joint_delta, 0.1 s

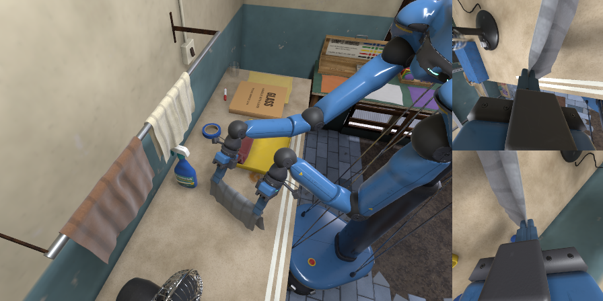R joints -31 43 58 17 -73 -122, 648 195 1041, 25 48 -84, 39 74 54, 3. L joints -5 2 123 -32 -108 -37, 466 293 1043, 25 49 -84, -38 -74 -55, 3. Torso joints 776. Base. Camera 467 723 1845, 17 -64 -75, -97 -25 -1

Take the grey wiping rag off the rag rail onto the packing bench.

R500499477499517491503 L498487485508517517503 B500500500
